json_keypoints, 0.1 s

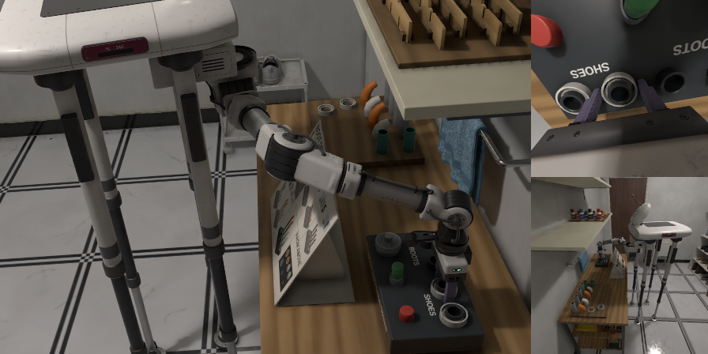R 598 -531 70, 0 0 -100, 21 98 0, 64. Base. Camera 47 -1393 1091, 15 80 -58, 97 -23 -7
{"arm": {"points": [597.5, -530.8, 189.5, 588.9, -572.3, 69.6, 606.3, -489.9, 69.5]}, "base": [0.0, 0.0, 0.000]}

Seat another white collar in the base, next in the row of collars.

{"arm": {"points": [597.5, -530.8, 199.5, 588.3, -575.7, 79.7, 607.0, -486.4, 79.4]}}
